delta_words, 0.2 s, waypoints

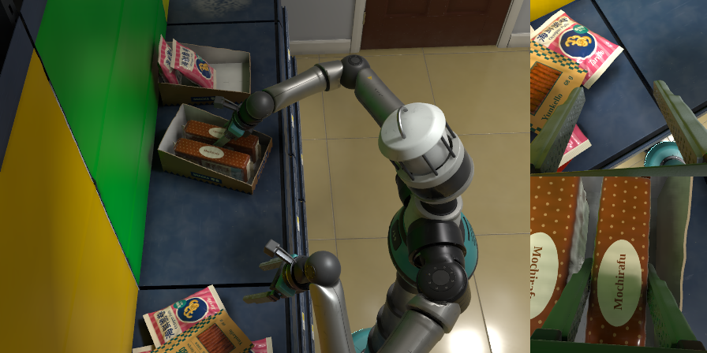R -174 1399 1129, -54 82 19, 32 0 95, 49. L -57 1290 636, -59 77 26, 40 0 91, 75. Camera 2643, -2 81 58, 100 3 0

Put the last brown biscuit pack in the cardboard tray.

R right 0 tipaway 0 open 6 L away 1 cw 1 close 39
